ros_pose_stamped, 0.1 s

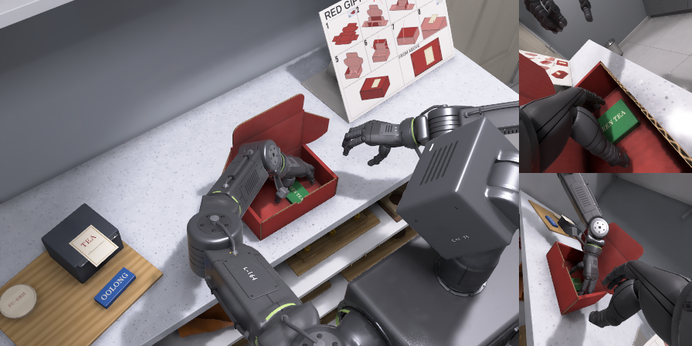R 452 -230 992, 28 24 -93, 71 59 37, 48, tips 12 9 105, 17 70 106, 4 70 105, -11 71 102, -23 72 92. L 530 -119 868, 0 0 -100, 0 100 0, 81, tips 13 10 103, 18 -89 104, 3 -90 105, -11 -90 102, -24 -88 86. Base. Camera -105 446 2021, 50 -36 -79, -58 -81 1
right_pose: {position: {x: 0.4516, y: -0.2295, z: 0.9919}, orientation: {x: 0.417, y: 0.889, z: 0.173, w: 0.079}}
right_gripper: {position: 0.0485}
right_thumb: {thumb_x: 0.0121, thumb_y: 0.0090, thumb_z: 0.1046}
right_index: {index_x: 0.0172, index_y: 0.0699, index_z: 0.1056}
right_middle: {middle_x: 0.0036, middle_y: 0.0702, middle_z: 0.1049}
right_ring: {ring_x: -0.0108, ring_y: 0.0706, ring_z: 0.1023}
right_little: {little_x: -0.0231, little_y: 0.0721, little_z: 0.0921}
left_pose: {position: {x: 0.5302, y: -0.1191, z: 0.8676}, orientation: {x: 0.000, y: 1.000, z: 0.002, w: 0.000}}
left_gripper: {position: 0.0806}
left_thumb: {thumb_x: 0.0132, thumb_y: 0.0103, thumb_z: 0.1028}
left_index: {index_x: 0.0181, index_y: -0.0889, index_z: 0.1042}
left_middle: {middle_x: 0.0029, middle_y: -0.0899, middle_z: 0.1055}
left_ring: {ring_x: -0.0107, ring_y: -0.0899, ring_z: 0.1023}
left_little: {little_x: -0.0237, little_y: -0.0880, little_z: 0.0857}
base: {forward: 0.0000, left: 0.0000, turn_left: 0.000}

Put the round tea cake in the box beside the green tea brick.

right_pose: {position: {x: 0.4515, y: -0.2296, z: 0.9918}, orientation: {x: 0.417, y: 0.889, z: 0.173, w: 0.079}}
right_thumb: {thumb_x: 0.0122, thumb_y: 0.0093, thumb_z: 0.1042}
right_index: {index_x: 0.0174, index_y: 0.0706, index_z: 0.1055}
right_ring: {ring_x: -0.0108, ring_y: 0.0700, ring_z: 0.1024}
right_little: {little_x: -0.0230, little_y: 0.0721, little_z: 0.0921}
left_pose: {position: {x: 0.5257, y: -0.1111, z: 0.9057}, orientation: {x: -0.009, y: 1.000, z: 0.002, w: 0.000}}
left_thumb: {thumb_x: 0.0132, thumb_y: 0.0104, thumb_z: 0.1028}
left_index: {index_x: 0.0180, index_y: -0.0892, index_z: 0.1048}
left_middle: {middle_x: 0.0030, middle_y: -0.0891, middle_z: 0.1051}
left_ring: {ring_x: -0.0107, ring_y: -0.0899, ring_z: 0.1024}
left_little: {little_x: -0.0237, little_y: -0.0881, little_z: 0.0858}
base: {forward: 0.0000, left: 0.0001, turn_left: 0.000}
